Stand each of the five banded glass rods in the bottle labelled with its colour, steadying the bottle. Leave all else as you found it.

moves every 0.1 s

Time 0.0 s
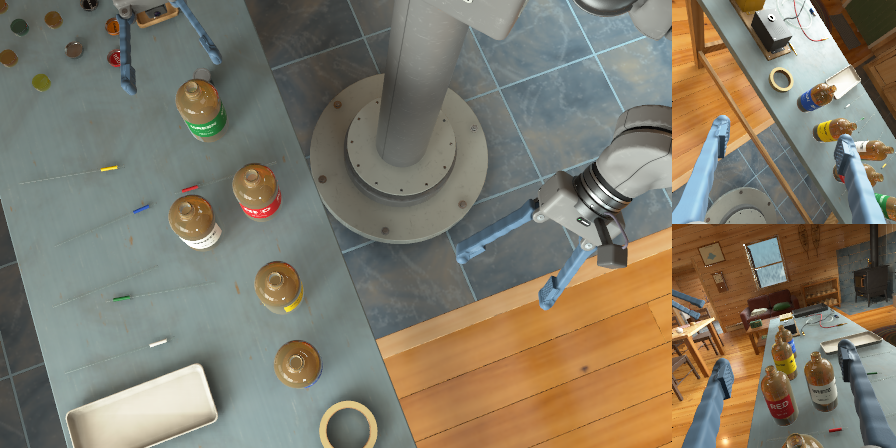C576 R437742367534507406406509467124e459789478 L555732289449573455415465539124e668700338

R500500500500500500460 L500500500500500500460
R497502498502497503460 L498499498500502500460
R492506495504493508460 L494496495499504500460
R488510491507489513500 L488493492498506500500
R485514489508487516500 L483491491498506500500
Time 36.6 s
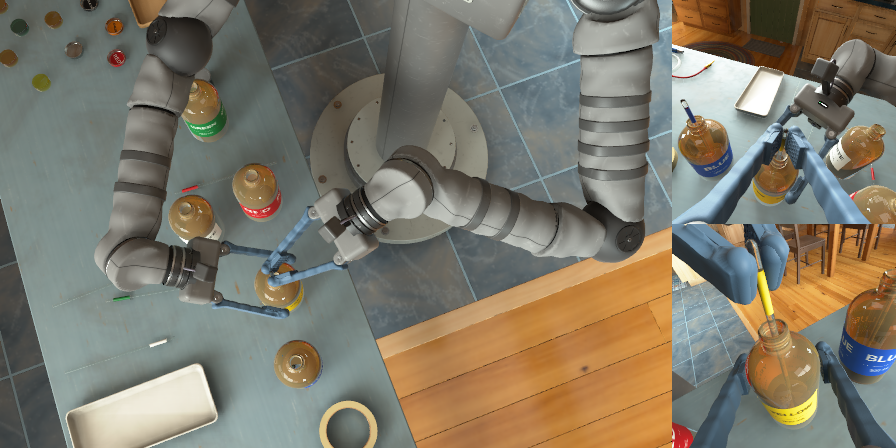C576 R479785294588546491490500401074e439740380 L474760294424550458452499588004e602755311

L500514500500500500530
hold
L500503499
hold
hold
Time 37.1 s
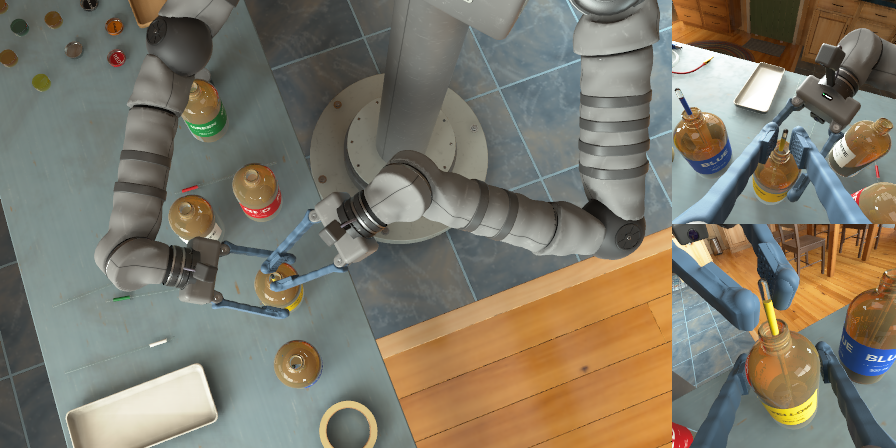C576 R479785294588546491490500401074e439740380 L474763294424550458452499588015e603756313

hold
hold
hold
R500504500500501500526 L500496502500502499500
L500492504500503499500
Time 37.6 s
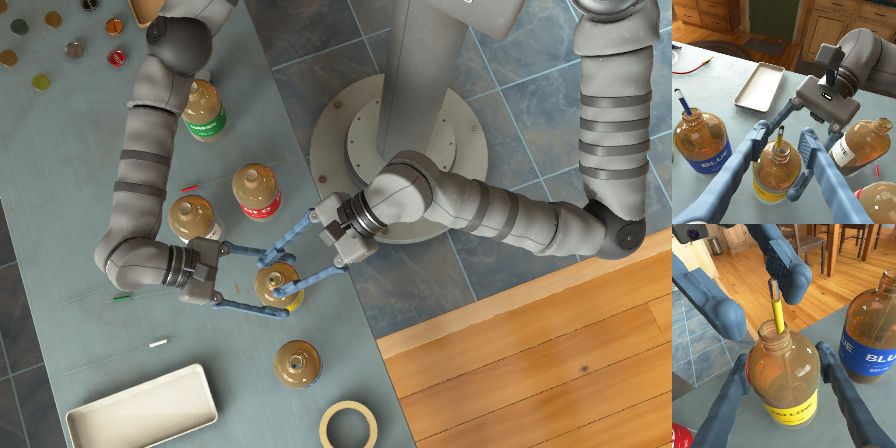C576 R479785294588546491489500401074e439740380 L474763294424550459453500588036e603756312

L501487506500504499500
R499503500501501501500 L500485507501505499500
R494498501505506502500 L500482510501506499500
R488488502509511502500 L499480513501507499500
R482483503512516503500e472510529 L498479516501508499500
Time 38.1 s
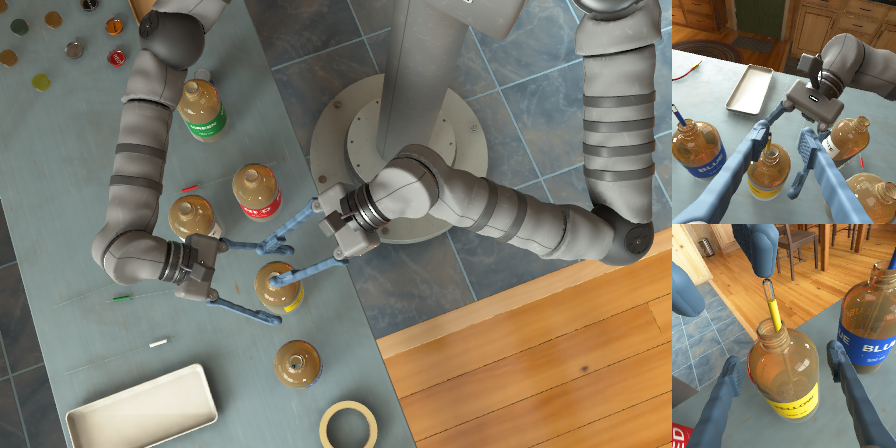C576 R478785294587548488484504401100e436741383 L474757297422551465459499591036e603751309

R481482502513518503500 L497479517501508499500
R481484501513519503500 L497479518500508498500
R481486501513519502500 L496479520500508499500
R480488501513520502500 L495480520500508499500e491489494
R480490500513520502500 L495481521501508499500
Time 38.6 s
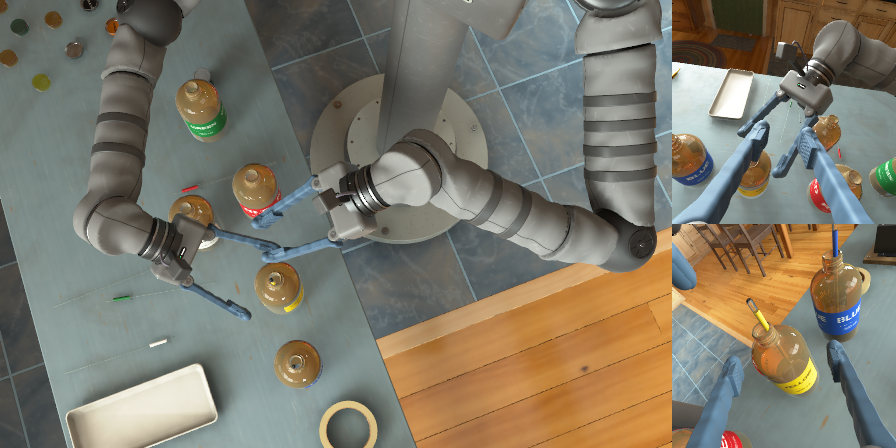C576 R469778295578557474455523414100e426744394 L473747306419553475471500596036e601745306

R481492500513519503500 L495481521501507499500
R481494499513519502500 L495481522501507499500
R481496498512519502500 L495481522500507500500
R481498498512520502500 L494482522500507500500
R480499498512520502500 L494483522500507500500
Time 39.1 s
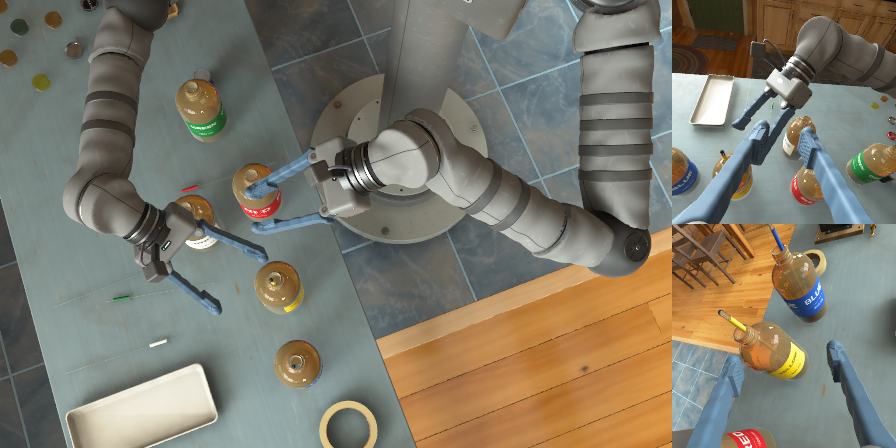C576 R461776294567565465432535435100e421743400 L470739315417554484480499598036e597740303

R481500497512520502460 L494483523501507499500
R480502497512520502460 L494483523501507499500
R481503497512520502460 L494483523500506500500
R481504497512520502500 L494484523500506500500
R481505497512520503500 L493484524500506500500
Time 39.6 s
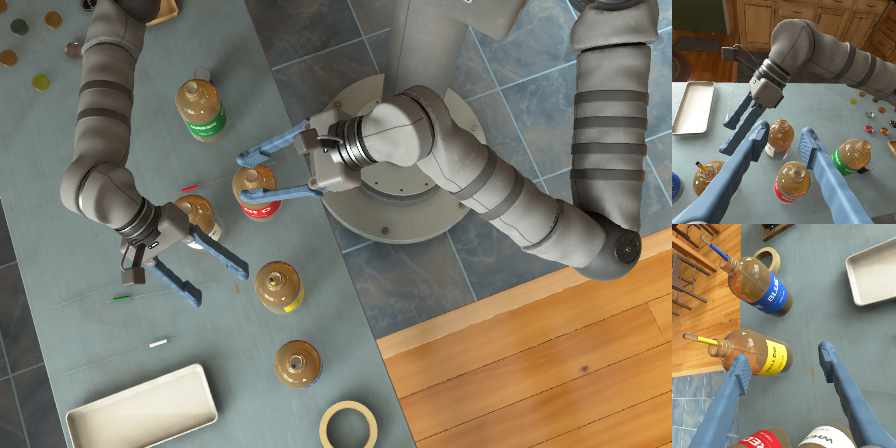C576 R452777293554574459416542465068e418741402 L467732325416554492490499599036e591735301

R481507497511520503460 L493484524500507500500
R482508497511520503465 L493484524500507500500e483492498
R482508497511520502500 L493484525500507500500
R482508497511521502500 L493484524500506500500
R482510497511521502500 L493485525501506501500
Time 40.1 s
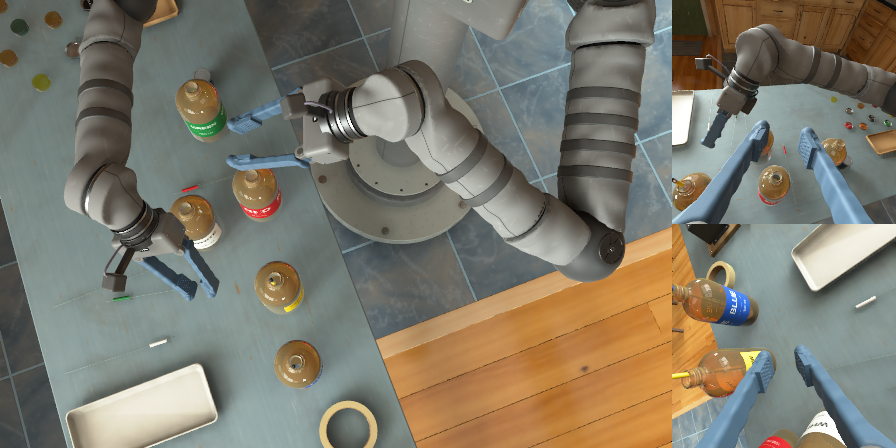C576 R445780291538583459409542499026e417738401 L464725335416554500499499600036e584730300

R482511498510521502500 L493486524501506501500
R482511498510521502500e504499493 L493486525501506501500
R482511498510521503500 L493485524500506500500
R483512498510521503500 L493485525500506500500
R484512498510521503500 L493486525500506501500
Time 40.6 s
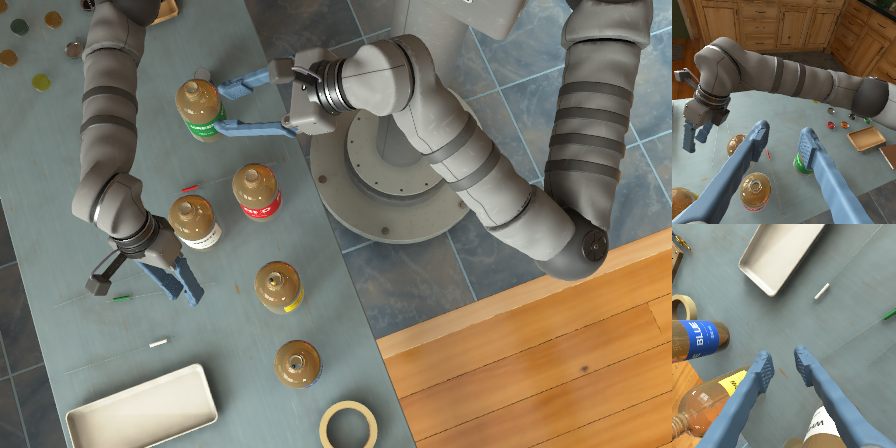C576 R437785290523590462413536532026e419737398 L461719346416554507508499600036e577726300

R484512499510521502500 L493486525500506501500
R484512500509521502500 L494487525500507501500
R484512501509521502500 L494486525500507501500
R484513501509521503500 L493487525500507501500
R485511501509522503500 L493487525500506501500
